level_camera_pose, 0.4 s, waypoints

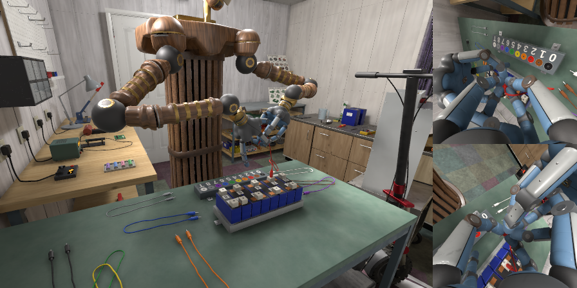R 208 321 928, 56 71 42, 60 0 -80, 6, tips 0 -13 163, 116 0 177, 0 13 162, -116 0 177. L 220 298 936, -57 70 -43, -3 50 86, 6, tips 0 13 179, 13 -1 179, 1 -13 180, -13 0 179. Base. Camera 529, 0 33 94, 100 -1 0
R552580482556571542560500420006t500500500i500500500m500500500r500500500 L555574484443570457497550586006t500500500i500500500m500500500r500500500 B500500500

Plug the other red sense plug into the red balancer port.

R552580482556571542560500420010t500497500m500503500 L555575484443570457497550586000t500480488i473501481m499529480r528501481
